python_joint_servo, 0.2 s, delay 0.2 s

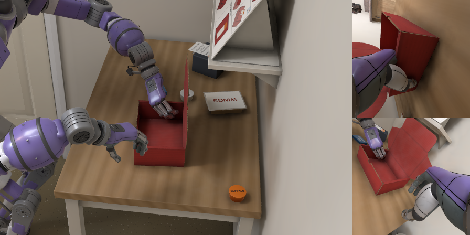R joints 52 64 -13 109 85 -61 -18, 519 -279 932, 16 14 -98, 75 63 21, 45, tips 15 17 124, 21 76 125, 4 77 125, -13 78 122. L joints 88 40 -74 96 -125 39 133, 607 79 809, 65 10 -76, -3 99 11, 3, tips 18 -48 123, 20 -66 124, 4 -65 124, -12 -63 121. Torso joints 379. Base. Camera 711 -1299 1892, -5 78 -63, 99 10 4
right.servo_j([0.916, 1.124, -0.223, 1.906, 1.478, -1.060, -0.311])
right.gripper.move(0.045)
right.move_thumb(0.015, 0.017, 0.124)
right.move_index(0.021, 0.076, 0.125)
right.move_middle(0.004, 0.077, 0.125)
right.move_ring(-0.013, 0.078, 0.122)
left.servo_j([1.529, 0.707, -1.300, 1.669, -2.179, 0.677, 2.328])
left.gripper.move(0.003)
left.move_thumb(0.018, -0.048, 0.123)
left.move_index(0.020, -0.066, 0.124)
left.move_middle(0.004, -0.065, 0.124)
left.move_ring(-0.012, -0.063, 0.121)
torso.move(0.379)
base.move(0.000, 0.000, 0.000)

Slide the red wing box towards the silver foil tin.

right.servo_j([0.907, 1.130, -0.216, 1.913, 1.481, -1.055, -0.309])
right.move_thumb(0.015, 0.016, 0.124)
left.servo_j([1.525, 0.709, -1.299, 1.674, -2.187, 0.675, 2.333])
left.gripper.move(0.000)
left.move_thumb(0.019, -0.075, 0.107)
left.move_index(0.020, -0.049, 0.119)
left.move_middle(0.005, -0.058, 0.122)
left.move_ring(-0.012, -0.060, 0.120)
base.move(0.032, 0.005, 0.000)
